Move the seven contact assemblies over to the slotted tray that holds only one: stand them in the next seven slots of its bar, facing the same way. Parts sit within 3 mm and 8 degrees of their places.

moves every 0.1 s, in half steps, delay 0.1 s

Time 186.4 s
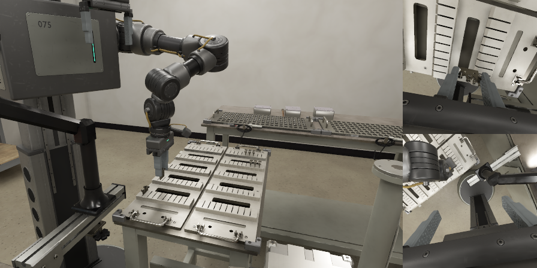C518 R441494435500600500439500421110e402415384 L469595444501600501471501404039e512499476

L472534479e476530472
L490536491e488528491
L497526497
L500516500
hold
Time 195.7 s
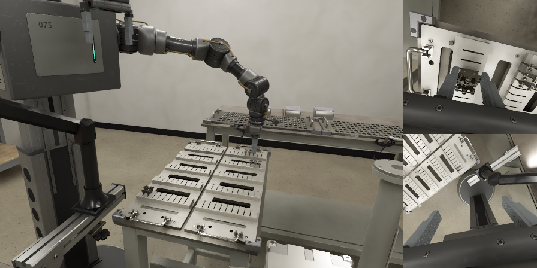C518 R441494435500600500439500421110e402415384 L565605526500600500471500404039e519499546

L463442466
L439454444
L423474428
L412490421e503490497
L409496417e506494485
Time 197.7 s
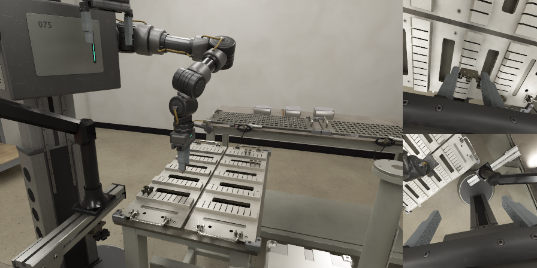C518 R441494435500600500439500421110e402415384 L487595455501600500471500404039e521498500

L417502425e458510391
L427508435
L439516446
L456526461
L475534477
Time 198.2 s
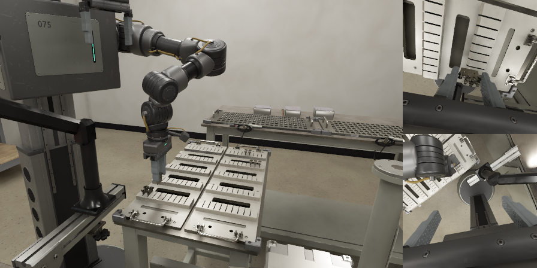C518 R441494435500600500439500421110e403415384 L469597439501600500471500404039e511502476

L490534491
L499526498
L500514500
hold
hold
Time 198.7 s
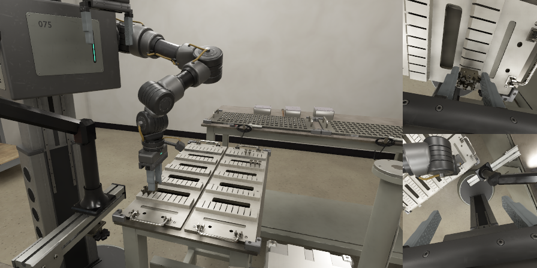C518 R441494435500600500439500421110e403415384 L467603437500600500471500404039e508508472

hold
L500502500
L500506500
L500510500
L498510500
L500508500
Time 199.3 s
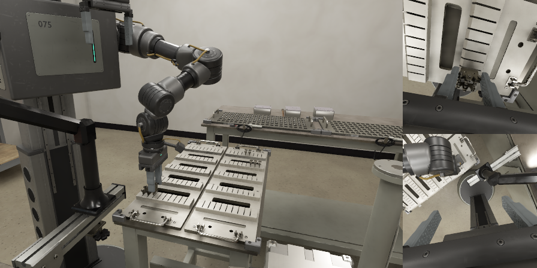C518 R441494435500600500439500421110e403415384 L467604437500600500471500404039e508509473

hold
L502502499
L502502499
hold
L500502500
L498502501
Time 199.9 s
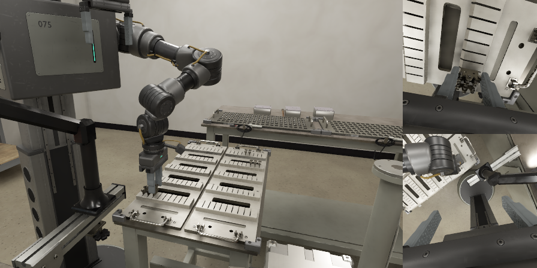C518 R441494435500600500439500421110e403415384 L467605437500600500471500404039e507510473

L496502501
L496504501
L500506502
L502508500
L502510500
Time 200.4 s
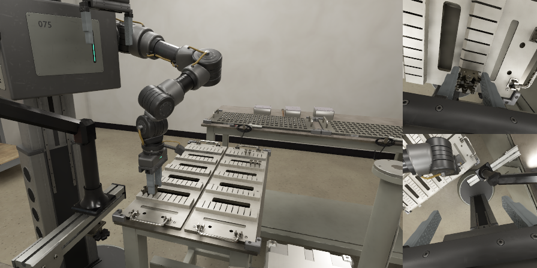C518 R441494435500600500439500421110e403415384 L467606437501600500471500404039e507510472

L500512500
L500512500
L500510500
L500506500
hold
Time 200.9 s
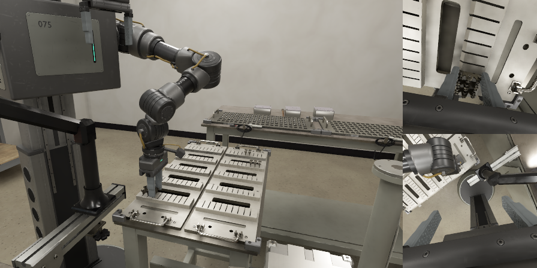C518 R441494435500600500439500421110e403415384 L467609437500600500471500404039e507512473

hold
L500500500500500500515
hold
hold
hold
L500498500
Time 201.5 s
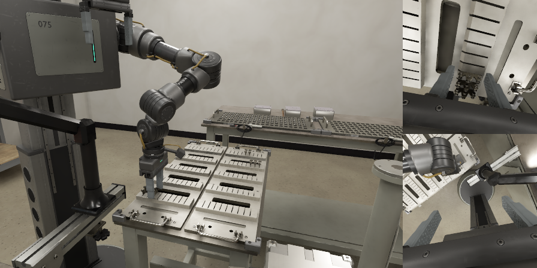C518 R441494435500600500439500421110e403415384 L467609437500600500471500404054e507512473

L500484500
L503466503
L518454519
L538454538
L562466560e546460573
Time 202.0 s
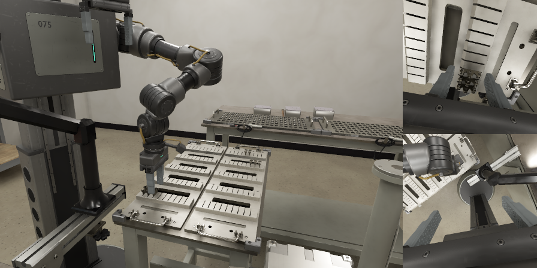C518 R441494435500600500439500421110e403415384 L468603438500600500471500404054e509508474

L578482576
L587494584
L588498587
L587500584
L587500584
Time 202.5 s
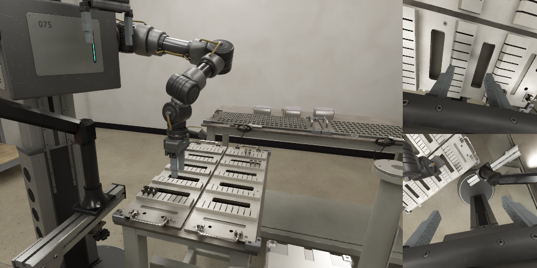C518 R441494435500600500439500421110e403415384 L486599455500600500471500404054e520502497

L587500584e514480612
L589500585e508476611
L587500584
L587500584
L589498585
